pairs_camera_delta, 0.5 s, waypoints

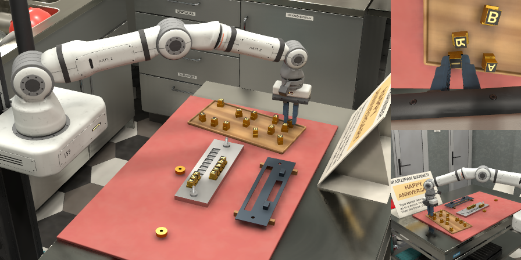R 298 -34 2049, 3 85 52, -94 -16 30, 15. Base. Camera 1982, -2 -85 -53

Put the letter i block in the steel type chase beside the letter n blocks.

position x=+0 y=-18 z=-11 grip=-5
